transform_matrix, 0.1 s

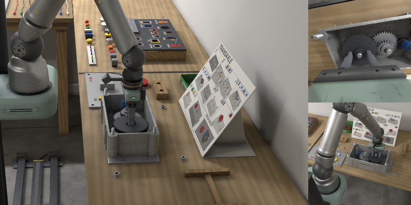R 391 -237 100, 0 0 -100, 6 100 0, 45. Camera 173 -1766 957, 17 87 -46, 99 -16 6
matrix: -0.998 0.056 0.000 0.391 0.056 0.998 -0.001 -0.237 0.000 -0.001 -1.000 0.100; gripper: 0.045

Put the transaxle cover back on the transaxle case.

matrix: -0.998 0.055 0.002 0.390 0.055 0.998 -0.004 -0.232 -0.002 -0.004 -1.000 0.134
